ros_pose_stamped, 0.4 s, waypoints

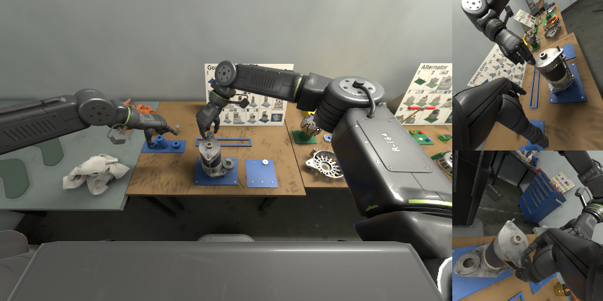R 476 57 209, 0 0 -100, -64 77 0, 18, tips 12 18 105, 12 61 105, 5 36 62, -8 34 55, -18 33 50. L 447 218 216, 0 0 -100, -57 82 1, 59, tips 13 9 104, 13 -87 104, 5 -37 62, -8 -34 55, -18 -33 50. Base. Head 0 56. Camera 125 1 627, 56 0 -83, 0 -100 0
right_pose: {position: {x: 0.4763, y: 0.0573, z: 0.2087}, orientation: {x: -0.338, y: 0.941, z: 0.000, w: 0.002}}
right_gripper: {position: 0.0184}
right_thumb: {thumb_x: 0.0123, thumb_y: 0.0176, thumb_z: 0.1048}
right_index: {index_x: 0.0124, index_y: 0.0610, index_z: 0.1053}
right_middle: {middle_x: 0.0053, middle_y: 0.0363, middle_z: 0.0622}
right_ring: {ring_x: -0.0084, ring_y: 0.0340, ring_z: 0.0554}
right_little: {little_x: -0.0181, little_y: 0.0326, little_z: 0.0504}
left_pose: {position: {x: 0.4469, y: 0.2181, z: 0.2160}, orientation: {x: 0.298, y: -0.955, z: -0.003, w: 0.000}}
left_gripper: {position: 0.0586}
left_thumb: {thumb_x: 0.0128, thumb_y: 0.0091, thumb_z: 0.1037}
left_index: {index_x: 0.0128, index_y: -0.0873, index_z: 0.1044}
left_middle: {middle_x: 0.0055, middle_y: -0.0369, middle_z: 0.0620}
left_ring: {ring_x: -0.0085, ring_y: -0.0343, ring_z: 0.0549}
left_little: {little_x: -0.0180, little_y: -0.0327, little_z: 0.0499}
base: {forward: 0.0000, left: 0.0000, turn_left: 0.000}
head: {pan: 0.000, tilt: 0.978}

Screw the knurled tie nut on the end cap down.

right_pose: {position: {x: 0.4767, y: 0.0591, z: 0.2076}, orientation: {x: -0.338, y: 0.941, z: -0.002, w: 0.002}}
right_gripper: {position: 0.0185}
right_thumb: {thumb_x: 0.0122, thumb_y: 0.0177, thumb_z: 0.1049}
right_index: {index_x: 0.0123, index_y: 0.0607, index_z: 0.1053}
right_middle: {middle_x: 0.0052, middle_y: 0.0363, middle_z: 0.0615}
right_ring: {ring_x: -0.0084, ring_y: 0.0342, ring_z: 0.0547}
right_little: {little_x: -0.0179, little_y: 0.0326, little_z: 0.0504}
left_pose: {position: {x: 0.4471, y: 0.2185, z: 0.2158}, orientation: {x: 0.298, y: -0.955, z: -0.002, w: 0.000}}
left_gripper: {position: 0.0582}
left_thumb: {thumb_x: 0.0128, thumb_y: 0.0090, thumb_z: 0.1041}
left_index: {index_x: 0.0128, index_y: -0.0876, index_z: 0.1044}
left_middle: {middle_x: 0.0055, middle_y: -0.0361, middle_z: 0.0614}
left_ring: {ring_x: -0.0085, ring_y: -0.0343, ring_z: 0.0551}
left_little: {little_x: -0.0179, little_y: -0.0327, little_z: 0.0495}
base: {forward: 0.0001, left: 0.0001, turn_left: 0.000}
head: {pan: 0.001, tilt: 0.976}
